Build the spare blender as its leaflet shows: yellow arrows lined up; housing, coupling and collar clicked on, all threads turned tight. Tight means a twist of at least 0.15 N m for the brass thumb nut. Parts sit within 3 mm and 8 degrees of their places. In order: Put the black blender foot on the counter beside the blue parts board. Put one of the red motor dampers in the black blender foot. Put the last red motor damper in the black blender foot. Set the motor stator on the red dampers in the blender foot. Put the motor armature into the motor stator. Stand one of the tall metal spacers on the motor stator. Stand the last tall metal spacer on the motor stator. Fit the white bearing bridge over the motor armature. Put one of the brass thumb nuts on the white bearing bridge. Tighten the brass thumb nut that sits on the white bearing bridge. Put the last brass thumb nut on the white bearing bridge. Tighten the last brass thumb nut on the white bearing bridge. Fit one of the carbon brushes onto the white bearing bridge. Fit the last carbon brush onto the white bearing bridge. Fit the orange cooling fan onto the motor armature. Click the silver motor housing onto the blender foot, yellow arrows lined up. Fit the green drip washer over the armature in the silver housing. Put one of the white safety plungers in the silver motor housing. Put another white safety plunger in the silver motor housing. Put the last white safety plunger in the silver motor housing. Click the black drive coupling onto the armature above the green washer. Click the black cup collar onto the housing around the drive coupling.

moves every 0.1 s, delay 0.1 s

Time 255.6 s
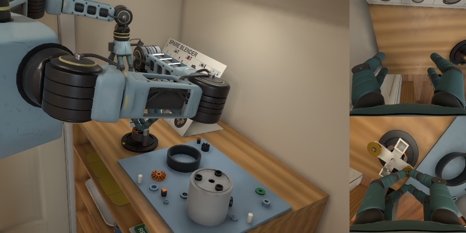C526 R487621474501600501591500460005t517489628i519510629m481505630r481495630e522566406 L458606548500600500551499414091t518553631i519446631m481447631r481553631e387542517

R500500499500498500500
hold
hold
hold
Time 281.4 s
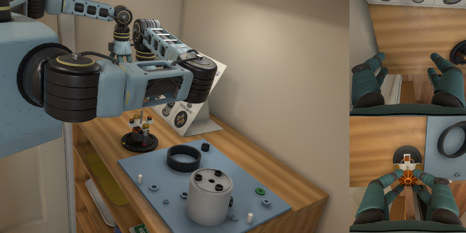C526 R484605487500600499549500413017t519484631i519517631m481517631r481484631e515559417 L457606548500600499552499414091t518553631i519446631m481447631r481553631e387542517

hold
R499500499
R499501499
R499504499
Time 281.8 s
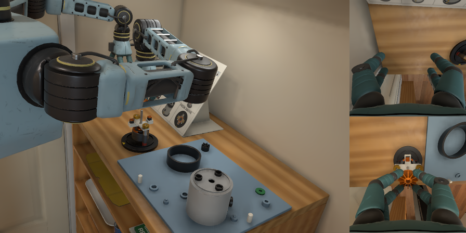C526 R484605487500600500550500413017t519484631i519517631m481517631r481484631e515559417 L458606548500600499552499414091t518553631i519446631m481447631r481553631e387542517

R499506498
R499508498
R499508498499500499500
R499508498
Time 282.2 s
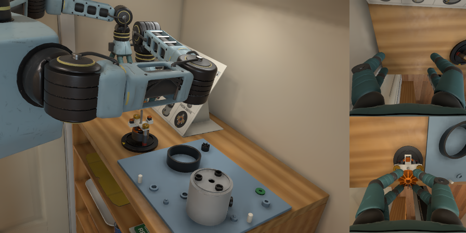C526 R484607487500600500550500413017t519484631i519517631m481517631r481484631e515560417 L458606548500600499552499414091t518553631i519446631m481447631r481553631e387542517

R499508498
R500508498
R500509499
R500509499
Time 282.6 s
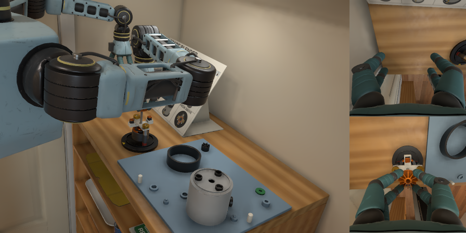C526 R484610487501600499550499413017t519484631i519517631m481517631r481484631e515561417 L457606548500600499552499414091t518553631i519446631m481447631r481553631e387542517

R500512499
R500517498t499513496i500479491
R500521498500500499500
R500524498
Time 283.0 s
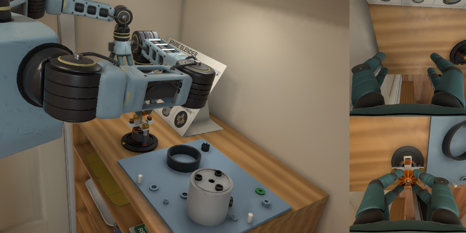C526 R484615487501600499550499413017t519484631i519517631m481517631r481484631e515563417 L457606548500600499552499414091t518553631i519446631m481447631r481553631e387542517

R500522499
R499519499
R499513499
hold
